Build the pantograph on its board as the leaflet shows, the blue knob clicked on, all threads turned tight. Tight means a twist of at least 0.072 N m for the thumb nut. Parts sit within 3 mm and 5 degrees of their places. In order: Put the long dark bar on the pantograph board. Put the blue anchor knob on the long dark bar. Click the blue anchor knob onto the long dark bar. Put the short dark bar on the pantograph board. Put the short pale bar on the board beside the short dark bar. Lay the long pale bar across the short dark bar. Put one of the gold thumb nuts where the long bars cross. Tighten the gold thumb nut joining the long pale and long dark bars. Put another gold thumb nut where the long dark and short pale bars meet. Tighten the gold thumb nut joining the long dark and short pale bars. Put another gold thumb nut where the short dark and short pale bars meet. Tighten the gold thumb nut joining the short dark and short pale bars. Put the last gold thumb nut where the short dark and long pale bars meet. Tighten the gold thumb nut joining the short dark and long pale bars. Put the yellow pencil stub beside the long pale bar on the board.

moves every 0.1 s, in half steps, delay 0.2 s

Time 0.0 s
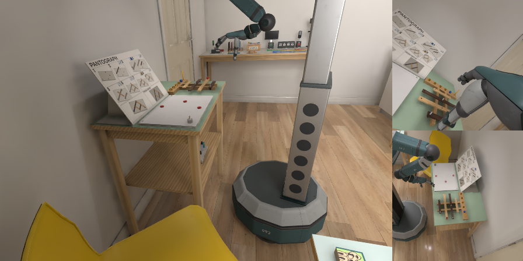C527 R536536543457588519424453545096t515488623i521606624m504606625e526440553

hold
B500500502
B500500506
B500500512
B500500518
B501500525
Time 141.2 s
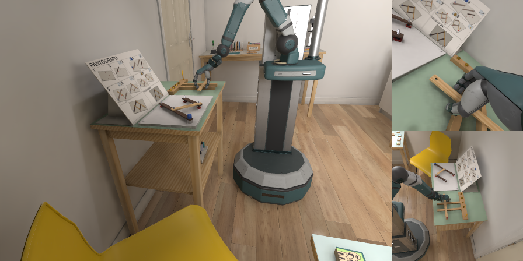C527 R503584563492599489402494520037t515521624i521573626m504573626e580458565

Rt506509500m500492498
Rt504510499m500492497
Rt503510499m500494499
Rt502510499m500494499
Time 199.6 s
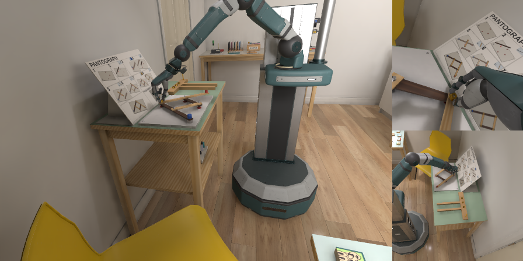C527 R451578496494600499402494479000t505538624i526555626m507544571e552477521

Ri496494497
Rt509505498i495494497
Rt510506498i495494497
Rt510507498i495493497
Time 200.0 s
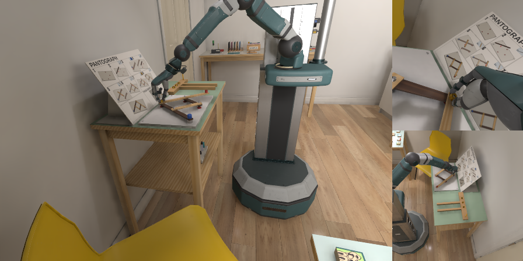C527 R451578496494600499402494479000t507536624i523557626m507544571e552477521

Rt510508497i496492497
hold
Rt505499500i498500500
Rt503497500i499502500
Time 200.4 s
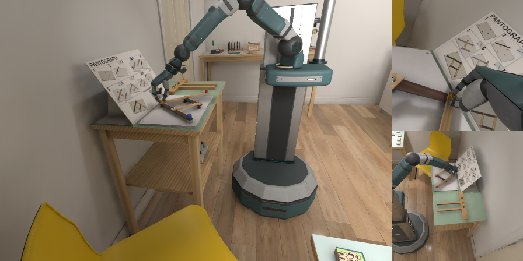C527 R451578496494600499402494479004t513533624i516560626m507544571e552477521

Rt503495500i499504500
Rt500496500i501503499
Rt494498500i506501499
Rt489501501i511498500
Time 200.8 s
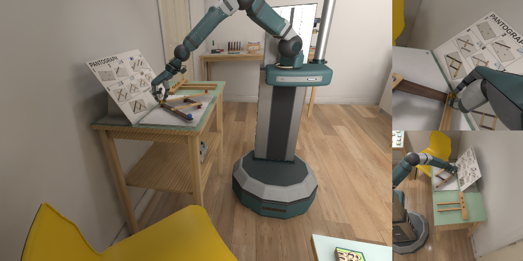C527 R451578496494600499402494479008t515530624i516564626m507544571e552477521

Rt487504500i512495500
Rt491506500i508494500
Rt498507499i501492499
Rt505509499i496490498
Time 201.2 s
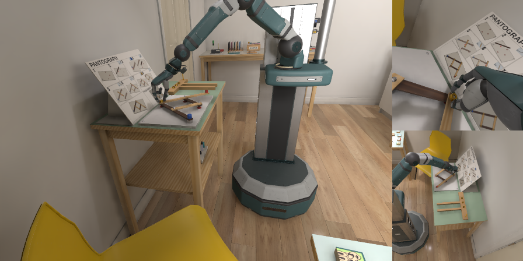C527 R451578496494600499402494479003t503534624i528560626m507544571e552477521

Rt508510499i495490498
Rt508505500i496494499
Ri496494498
Rt509505499i496494497
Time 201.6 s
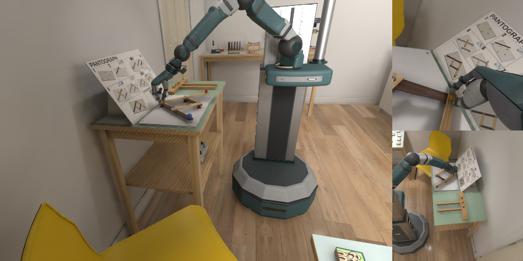C527 R451578496494600499402494479000t505538624i525556626m507544571e552477521

Ri495494497
Rt510506498i495494497
Rt510506498i495493497
Rt511507497i496492497
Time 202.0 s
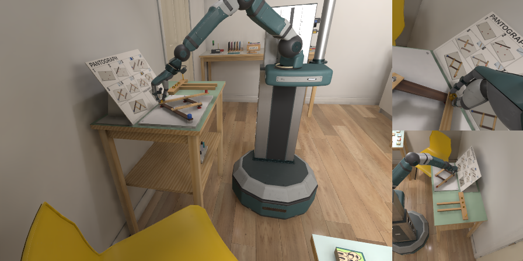C527 R451578496494600499402494479001t507536625i521558626m507544571e552477521

hold
Rt509509497
Rt505498500i499501500
Rt504495500i499504500
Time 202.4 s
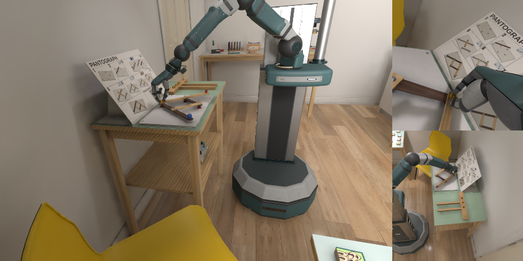C527 R451578496494600499402494479004t512533624i516560626m507544571e552477521

Ri499504500
Rt497497500i503503499
Rt491500501i509499500
Rt487503501i512496500
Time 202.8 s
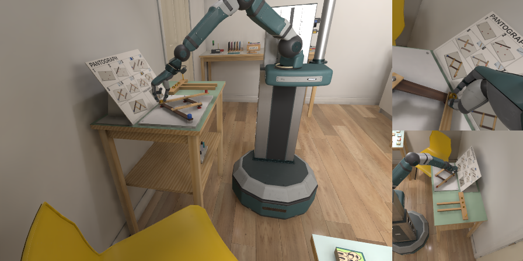C527 R451578496494600499402494479009t515530624i516564626m507544571e552477521

Rt489505500i510494500
Rt495507499i504493499
Rt502509499i498491498
Rt507510499i495490498
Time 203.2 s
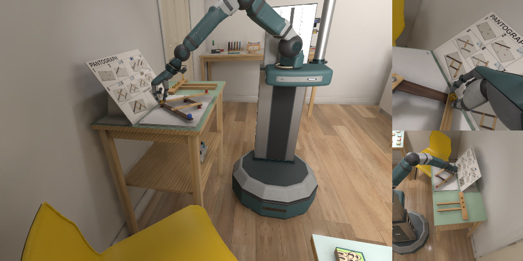C527 R451578496494600499402494479002t503534624i528558626m507544571e552477521

Rt508506500i495493499
hold
Rt508505499i496494498
Rt508505498i496494497
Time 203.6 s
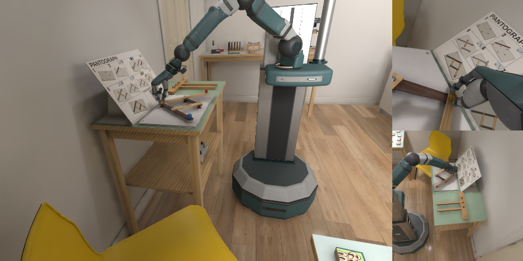C527 R451578496494600499402494479000t505537625i524556627m507544571e552477521

Rt510506498i496494497
Ri496494497
Rt510507498i495493497
Rt510508497
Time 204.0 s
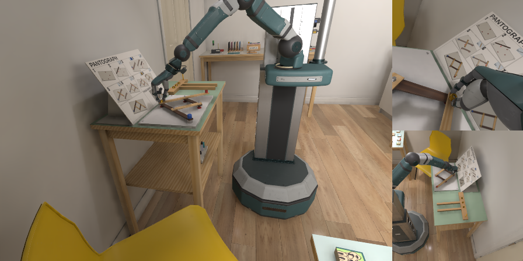C527 R451578496494600499402494479001t508535624i521558626m507544571e552477521

hold
Rt506499500i499500500
Rt504496500i499503500
Rt503495500i499504500
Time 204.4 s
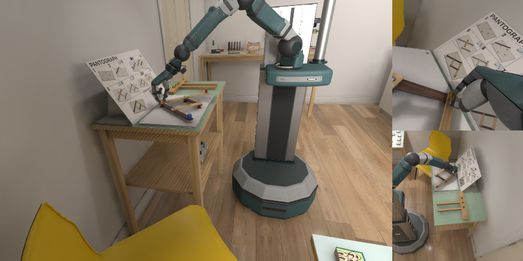C527 R451578496494600499402494479004t514533624i516560626m507544571e552477521

Rt499496500i501503499
Rt493499500i507501499
Rt488502500i512497500
Rt487505500i512495500
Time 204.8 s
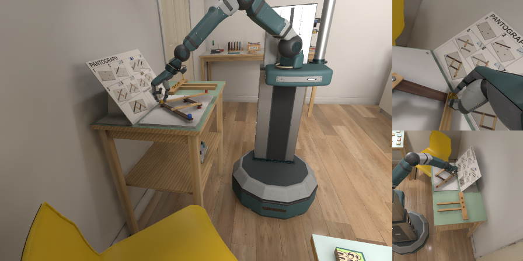C527 R451578496494600499402494479009t514530624i517564626m507544571e552477521

Rt492506500i506493500
Rt500508500i500492499
Rt506510499i495490498
Rt508509499i495490498
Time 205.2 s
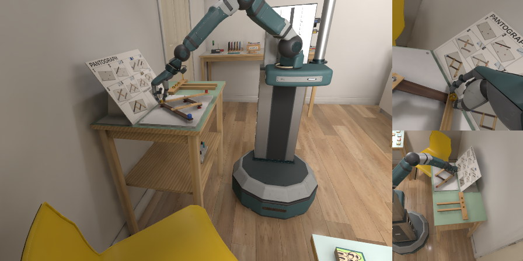C527 R451578496494600499402494479000t503536624i528557626m507544571e552477521

Rt508505500i496494499
hold
Rt509505499i496494497
Rt509505498i495494497
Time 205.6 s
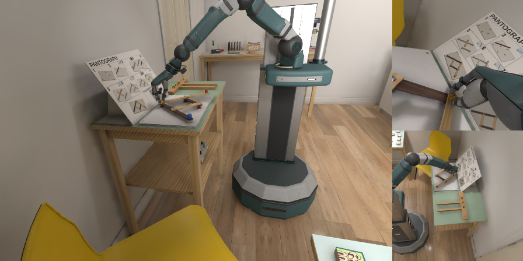C527 R451578496494600499402494479000t505537625i524556627m507544571e552477521

Rt510506498i495494497
Rt510507498i495493497
Rt510508498i496492497
Rt510508497
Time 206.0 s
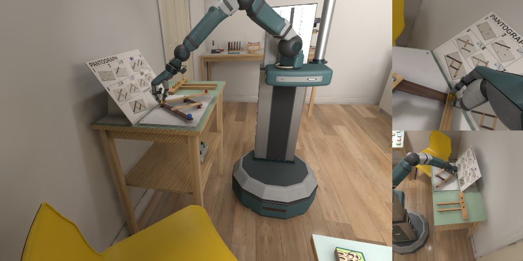C527 R451578496494600499402494479002t509534625i518559626m507544571e552477521

hold
Rt506498500i499502500
Rt504495500i499505500
Rt502495500i500504499
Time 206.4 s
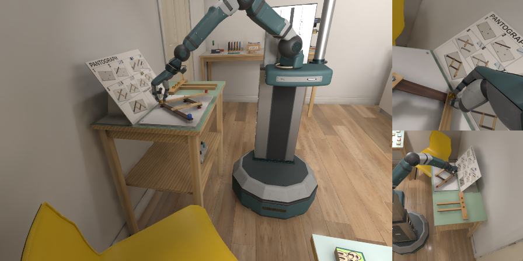C527 R451578496494600499402494479005t514532624i515561626m507544571e552477521

Rt496497500i505502499
Rt490501500i510498500
Rt487504500i512495500
Rt490506500i509494500
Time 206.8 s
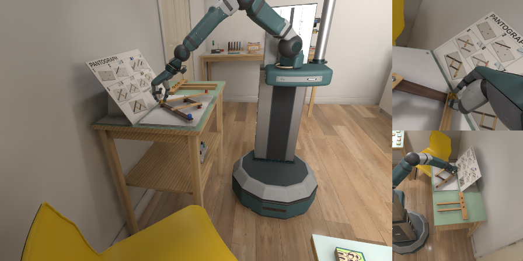C527 R451578496494600499402494479009t512530624i520564626m507544571e552477521

Rt497507500i503493499
Rt504509500i497491499
Rt507510499i494490498
Rt508506500i495493499
